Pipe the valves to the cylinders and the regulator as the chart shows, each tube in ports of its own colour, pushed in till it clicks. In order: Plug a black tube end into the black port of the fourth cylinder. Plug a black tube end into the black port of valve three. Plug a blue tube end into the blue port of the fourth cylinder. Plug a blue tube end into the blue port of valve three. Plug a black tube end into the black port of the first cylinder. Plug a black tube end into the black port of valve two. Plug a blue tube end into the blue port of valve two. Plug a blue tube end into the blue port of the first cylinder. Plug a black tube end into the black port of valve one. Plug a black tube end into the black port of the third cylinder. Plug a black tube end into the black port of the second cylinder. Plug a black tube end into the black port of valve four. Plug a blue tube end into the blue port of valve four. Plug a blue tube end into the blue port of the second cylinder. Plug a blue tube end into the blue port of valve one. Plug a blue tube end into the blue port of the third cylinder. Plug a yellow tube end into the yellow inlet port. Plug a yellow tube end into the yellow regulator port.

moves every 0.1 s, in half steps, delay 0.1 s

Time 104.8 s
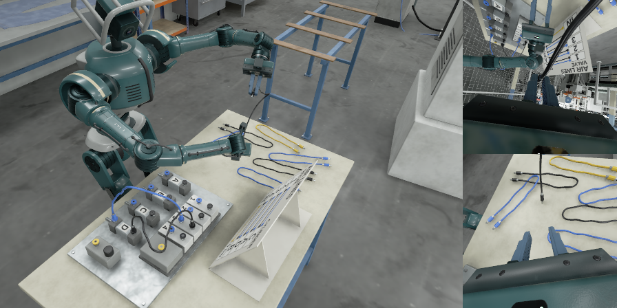C541 R520730517505574567600500493035e448682455 L532662525485557419598500481011e504654632

L500500500
hold
hold
hold
hold
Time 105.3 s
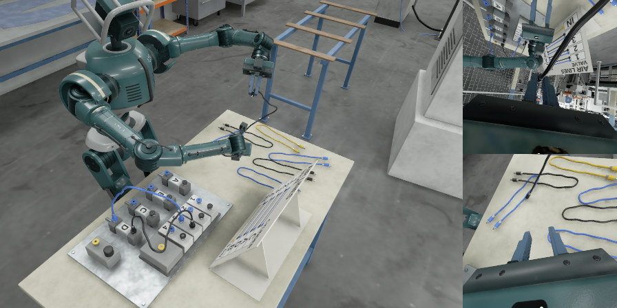C541 R521729517505574567600500493035e448682455 L532663525484557419598500481011e504654632

hold
hold
hold
hold
hold
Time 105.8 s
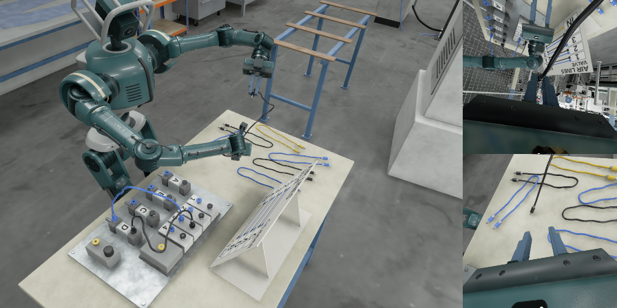C541 R521729517505574567600500493035e448682455 L532663525484557419598500481011e504654632

hold
hold
hold
hold
hold
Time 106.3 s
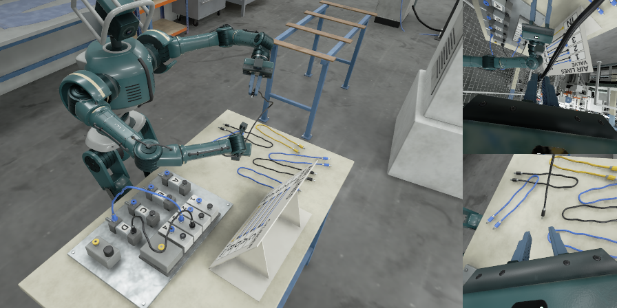C541 R521729517505574567600500493035e448682455 L532663525484557419598500481011e504654632

hold
hold
hold
hold
hold
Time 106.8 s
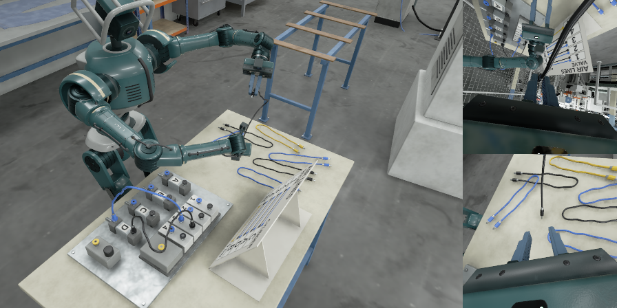C541 R521729517505574567600500493035e448682455 L532663525484557419598500481011e504654632

hold
hold
R500502500497500500500
R503504505487500500500
R505506517475500503500
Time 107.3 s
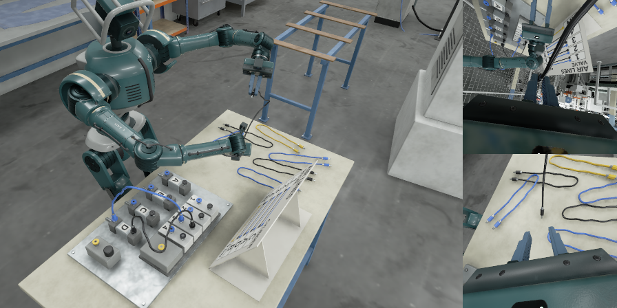C541 R521730517504577564600500493035e448681456 L532663525484557419598500481011e504654632

R507516533455498505500
R509532543441500504500
R512548553442500502500
R510560554450500501500
R509564553462500503500e529500608
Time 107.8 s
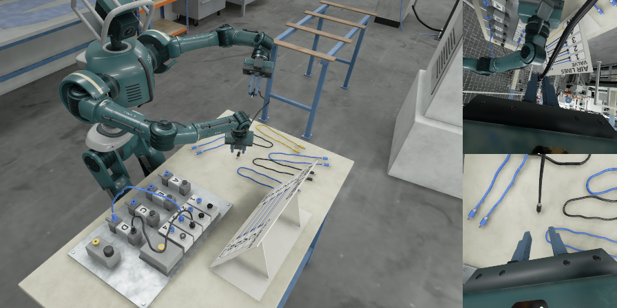C541 R523740528501597523600500494035e460673476 L532663525485557419598500481011e504654632

R508562550470502502500
R506554541482500501500
R503544531490500500500
R502532520
R500518513500500500465
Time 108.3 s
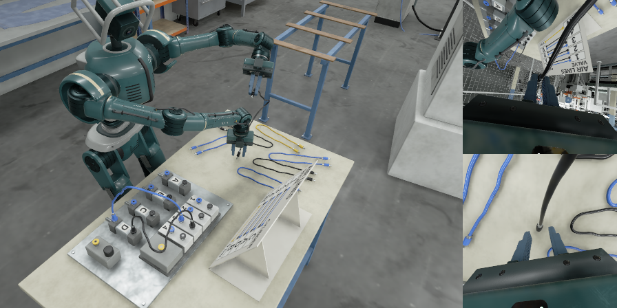C541 R525753538500600508600501493035e462678497 L532662525485557419598500481011e504654631

R501508506501500498500
hold
hold
hold
hold
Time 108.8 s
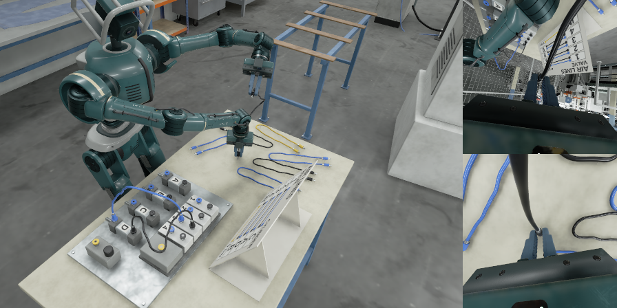C541 R525754539501600508600500493011e462679497 L532663525484557419598500481011e504654632

hold
hold
hold
hold
hold
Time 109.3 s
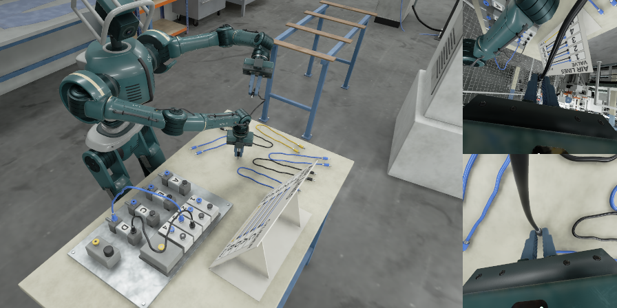C541 R525754539501600508600500493011e462679497 L532663525484557419598500481011e504654632

R500486500 L493504497507510498500
R498470499 L482510491514524496500
R496450492502510501500 L469516488525540492500
R494440482504522501500 L459518490534548486500
R491446467506540499500e496460431 L454510499539548480500
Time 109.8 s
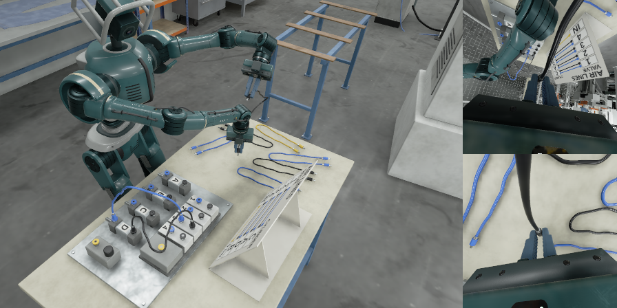C541 R524744537501600509599500485011e463674491 L526666523470570436590499457011e507651620

R486460453508554499500e489464417 L454502509542542477500
R482468442511566496500 L452496518541538471500
R480472438512576494500 L451494523542538467500
R480472435512580494500 L451492523541538461500
R480472435511578493500e466470421 L451492523538538459500
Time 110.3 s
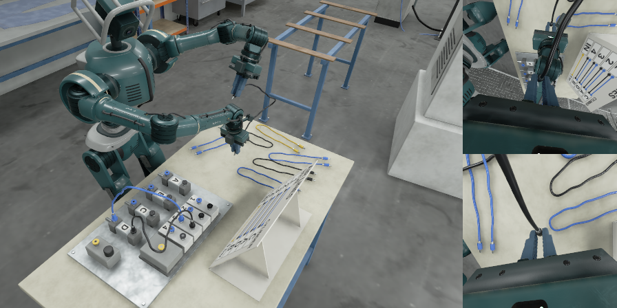C541 R520735522514598514572500430011e457666466 L513665528478595479568500427011e506638607

R480472435507578491500e465468431 L453492524534538458500
R482474437505578491500e465468441 L453492524531538455500e473438486
R482474437505580491500e466468453 L451492523527540453500e463428491
R480474435503580490500e468472459 L450492524524538450500e454424497
R483472438502576488500e474474469 L453492521519536454500e457434499
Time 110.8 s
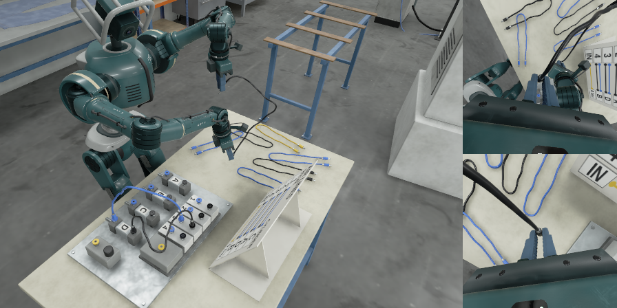C541 R515728505530595502507500400011e448657451 L500663534519598507537500407011e498621604

R483476441499574489500e481476479 L455496518515536456500
R483476438497574490500e484478485 L459506506510542459500
R482474437496576489500e489480491 L462518490505548468500
R481474434495580491500e492484494 L465536464501556480500
R482474437492578491500e499484502 L470552445500562490500
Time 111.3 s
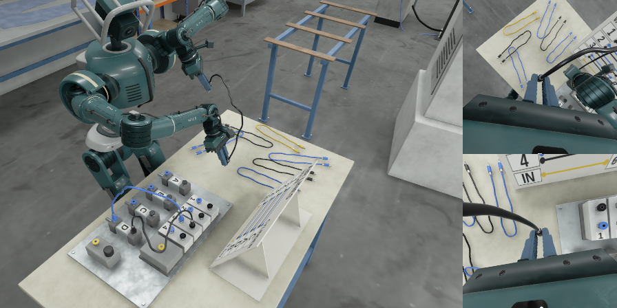C541 R509720488533591475440500420011e443652447 L489666533553585498496500400011e493614601

R484474436491578493500e504484508 L472560436498566496500
R484474436491580493500e507486511 L473562435497566498500e533550475
R482472437489580494500e507490511 L473562435497566498500
R480472435488578496500e510494513 L471562433497568498500
R481472434488578498500e512496514 L471562433496568499500
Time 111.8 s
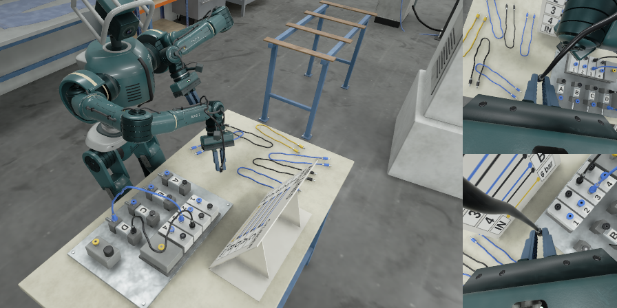C541 R505713470510586450402500480011e445649449 L482683515545583466439501421011e500625594

R482472437487578500500e513494518 L473560435496566499500
R483476441488574503500e514490521 L474558436496564499500
R483476441489572504500e514478527 L476556437496562499500
R483474441489572504500e515478530 L476556440496560499500
R484474443489570504500e516494525 L477556443497558500500
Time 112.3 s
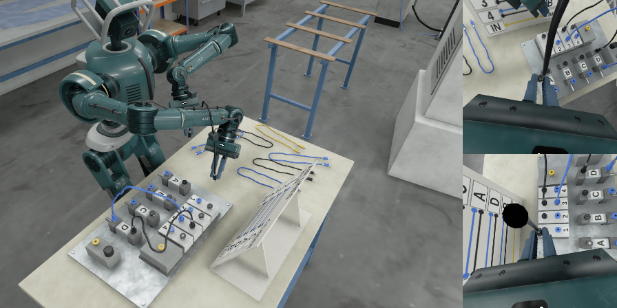C541 R500706454470579447413500549011e448645455 L474699498519581444405501469011e505640590

R488482457493552505500e515504520 L483542453497546500500
R492488471496534505500e511498519 L489528468497530500500
R496494486497518500500 L496516486499516502500
R499496494498506499500
hold
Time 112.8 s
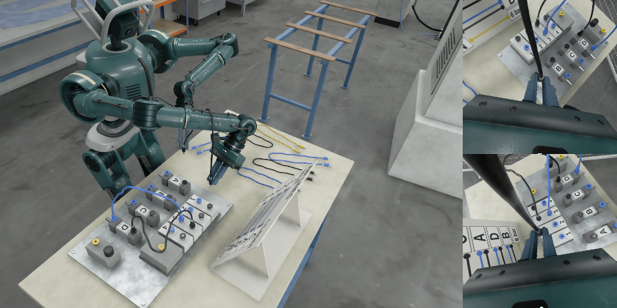C541 R498703447454576455431500572011e451645459 L472705490503579439400501495011e507646587

hold
hold
hold
hold
R500500500
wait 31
R497516495 L501522498
R490536490499500502500 L499540492502498501500
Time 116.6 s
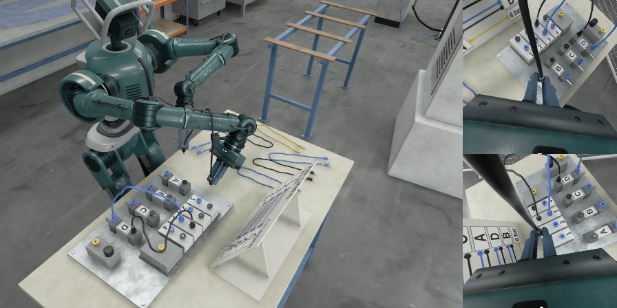C541 R497704447454576455430500572011e451645458 L472706490504579439400501495011e507646587

R484562482496500505500 L499566482
R480582477496500505500 L502584476500498500500
R481584479498500503500e499538489 L502588476
R484574485e501532493 L501580480e498550473
R490554490 L500560490e497534482
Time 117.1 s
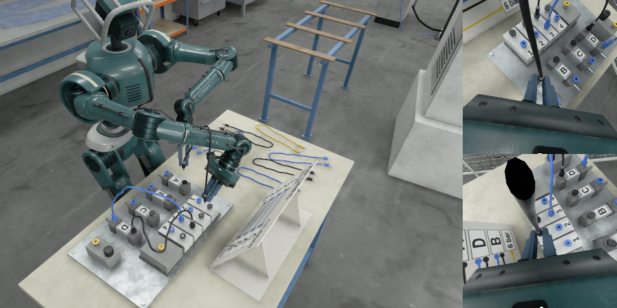C541 R493722442450573453431500572011e451655456 L472723483504578438400501495011e506659580

R493540492 L500546497502498501500e499526489
R498524496 L499530502
hold
R502508497
hold
L501514506
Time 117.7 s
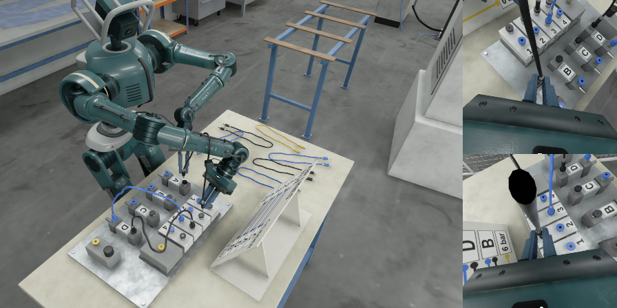C541 R491727441450572452431500572011e451657456 L472728482504578437400501495011e506662578

R500514497 L501518506
R500520497 L502524507
R498530496 L503530505506498502500
R498538496502500494500 L505536507
R498540496 L502536507
R500536497 L502534507
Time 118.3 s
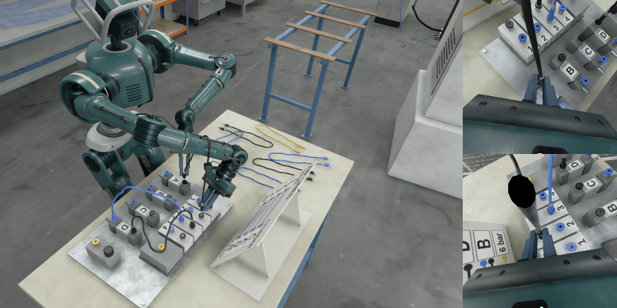C541 R491731441450572452431500572012e451660456 L472732482504578438400500495011e506665578

R501528498 L501528506
R501522498 L499524507
R502516497
L499518507
hold
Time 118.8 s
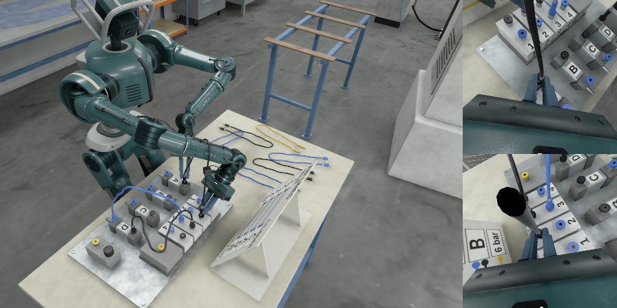C541 R490735441450572452431500572011e451662456 L473734482504578437400500494011e506667578

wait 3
R502516494
R502520494504500495515
R502520494504500495511
hold
hold
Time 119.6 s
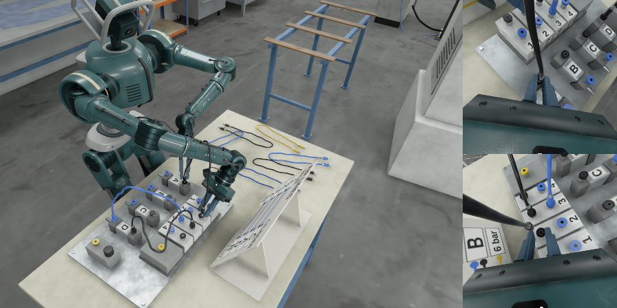C541 R491737441451574453431501572023e451663455 L473735482504578438400500494011e506668578

hold
R502494501
R500488500500500500477
R500490500
hold
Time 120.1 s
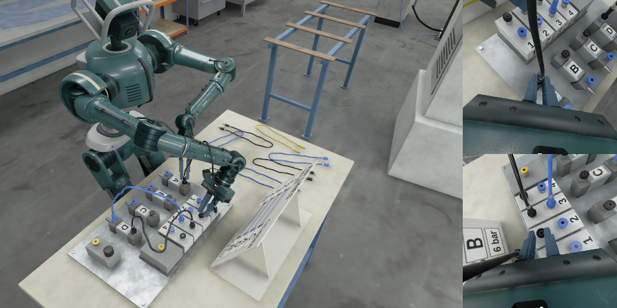C541 R491736441452574453431501572009e451662455 L473735482504578438400501494011e506668578

hold
hold
hold
hold
hold
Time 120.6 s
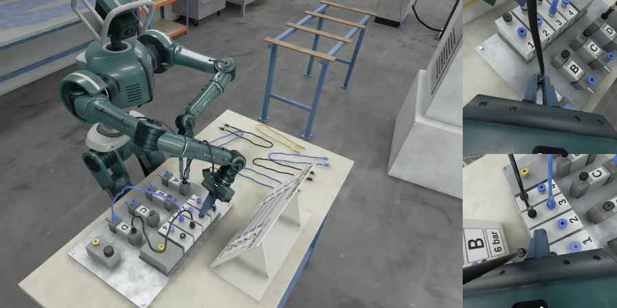C541 R491736441452574453431501572000e451662455 L473735482504578438400501494011e506668578

hold
R500498500 L501508508
R500492500 L501502508
R500484500 L499494507
R499472502 L499478507
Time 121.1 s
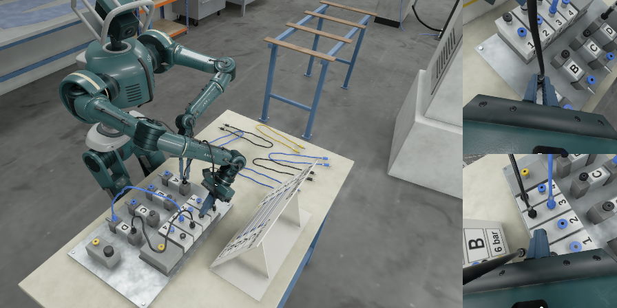C541 R491735441452574453431501572000e450661455 L473735482504578438400500494011e506667578

R499460502 L501460508
R503450505 L501452511
R509444507501498498500e498462503 L504448511e504452511
R516434515504498498500 L502440517504500501500
R521422519505500497500 L500428526504498501500
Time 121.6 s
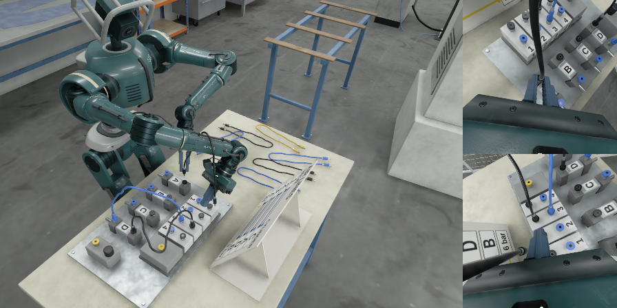C541 R492723442453575453430501572000e449652454 L473724485504579439400500494011e507656581

R523420523504498495500 L501424531503496500500
R523432526504490495500 L503426535503490500500
R521458535505474497500 L510432542504478501500
R518484542507458495500e492468501 L515436548504464501500e493446531
R514506547507448495500e488472496 L520442552503456500500e490444525
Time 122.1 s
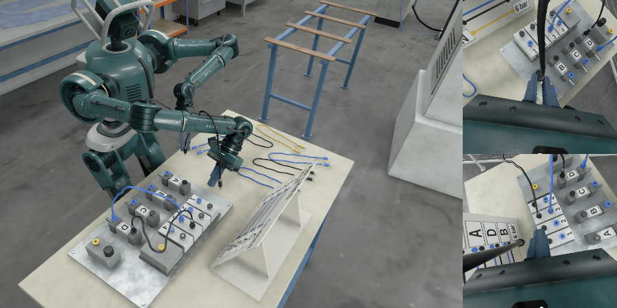C541 R498706450462579452421500562000e448643456 L474704495510581443402499482011e506643590

R514516547507444495500 L523446554504452498500
R516522551507440495500 L526446557506448499500
R514524552508438496500 L525442558504444501500
R514522552510436497500 L525442558503444500500
R516520554510436500500e490496490 L525440561503444500500
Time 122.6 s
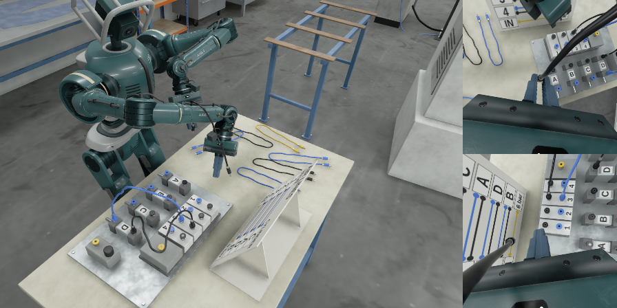C541 R502711463495584445401501511000e445640453 L480688510534583456421500439011e502629596

R516522554510436500500e492498491 L527440560504444501500
R516522554509436502500e492498491 L527442560504444501500
R514522550509438502500e493504489 L525444556503446502500
R515520548507440503500e495506491 L525446556502448501500
R514520550507440503500 L525444556502448501500
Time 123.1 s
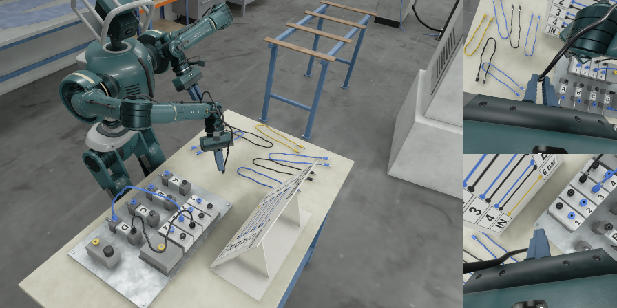C541 R507717477523588458412501453000e444641451 L486673526549585480460501408011e497619602

R514520552508438506500 L525442558502446501500
R514522552507436508500 L525442558503444502500e474468526
R515520548503436505535 L527446552503446505500e467462525
R510512542502436501500 L531460535500448516500e467464522
R507506533500434497500 L536472516494450526500e484482513
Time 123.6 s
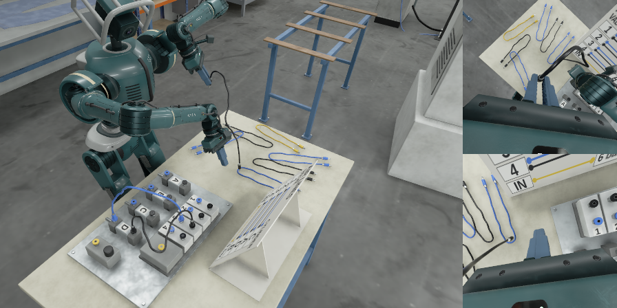C541 R511722491536591481452501412003e443644449 L493658541549587506508502400011e489610609

R506500525498436493500 L541486497491454537500e510510500
R503496518497438490500 L545496485486458543500e525528492
R500494516499438489500 L545502479482460542500e528532494
R500492516500440487500 L542500480479462539500e525532497
R500492516500440487500e473504476 L542500480476462540500e526534503
